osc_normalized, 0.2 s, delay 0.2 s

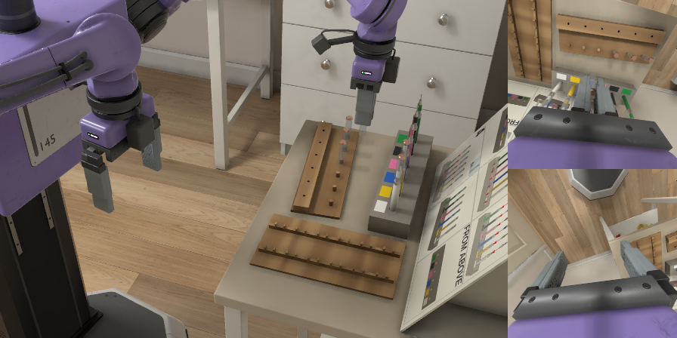R 333 -99 236, 0 0 -100, 0 100 0, 94. L 504 325 158, 1 -6 -100, -25 97 -6, 12. Base. Camera 874 -639 856, -41 66 -63, 85 52 -1

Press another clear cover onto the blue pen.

[0.000, 0.000, 0.000, 0.000, 0.000, 0.000, -1.00, 0.210, 0.044, 0.014, -0.038, -0.007, -0.025, 1.00, 0.000, 0.000, 0.000]
